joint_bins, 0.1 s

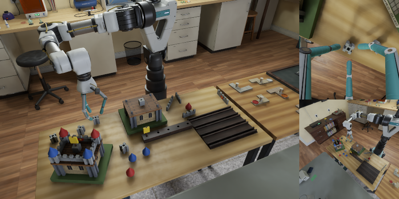R joints 107 111 -103 113 -95 90 -75, 283 -531 58, 0 0 -100, -23 -97 0, 52, tips 0 -32 199, 28 16 199, -28 16 199. Torso joints 277. Base. Camera 1082 -665 720, -69 38 -61, 51 86 -4

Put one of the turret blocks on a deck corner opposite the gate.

128 128 128 128 128 128 128 76 128 128 128 127 127 128 129 128 128 128 128 128 128
